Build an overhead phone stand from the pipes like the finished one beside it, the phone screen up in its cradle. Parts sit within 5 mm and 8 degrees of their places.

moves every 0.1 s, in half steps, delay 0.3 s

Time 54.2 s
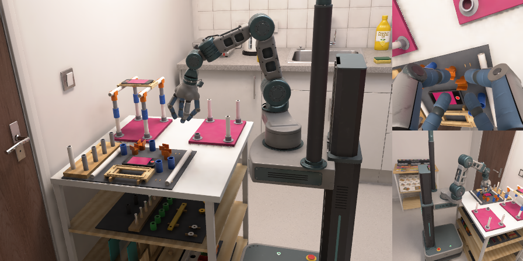C522 R470654656471595507520513403038t500472657i528500658m500529657r472500657e553563649

R391502465503492511500
R393502466503494511500
R392502463503494511500
R392502463503492511500e423538480
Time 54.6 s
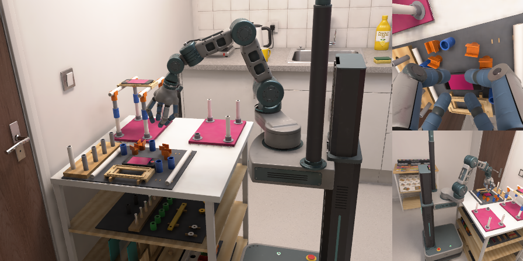C522 R447654648464593506524516404038t500472657i528500658m500529657r472500657e535567645

R392502463503492511500
R395500466503494513500
R391502465503494513500
R391502465503492511500
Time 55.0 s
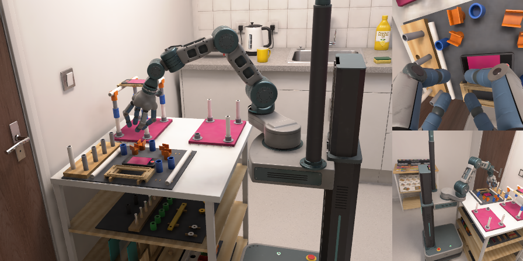C522 R424655640457590506528519406038t500472657i528500658m500529657r472500657e518575641

R393502466503492511500
R391500465503494511500
R392500463503494511500
R397502467503494511500
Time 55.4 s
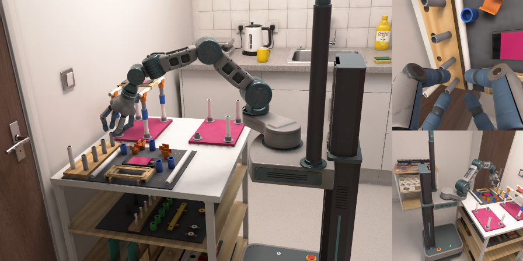C522 R401655632451587505531523408038t500472657i528500658m500529657r472500657e501583634

R406502471503494511500
R427500479504496509500
R450500485502498507500
R477498494
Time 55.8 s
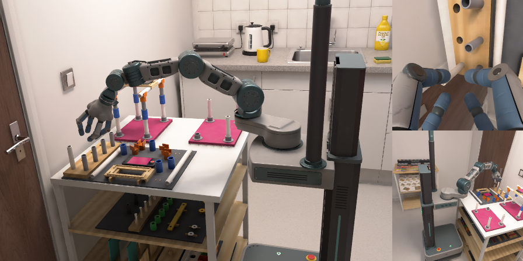C522 R378655624445583504534527410038t500472657i528500658m500529657r472500657e484595626

R494498500
hold
hold
R489516501
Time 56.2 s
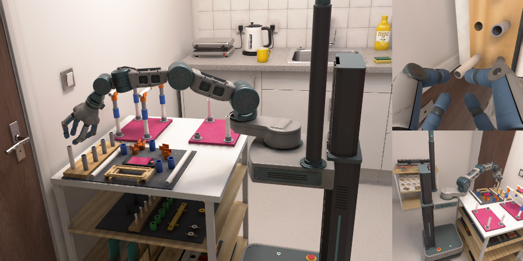C522 R369655621442581504534529411038t500472657i528500658m500529657r472500657e479599623

R477532502
R471550501
R475558502t500505501i494500500m500495501r505500501
R487552503t500511501i488500500m500489501r511500501e488538499
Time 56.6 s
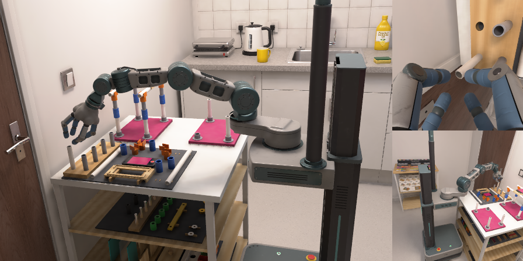C522 R368657621442581504534529411038t500472657i528500658m500529657r472500657e477602622

R496542501t500511500m500489500r511500500e497528503
R499524502t500506497i490500496m500491496r509500496e501512502
Rt500511493i482500490m500482490r519500489
Rt500514492i477500487m500478487r526500485
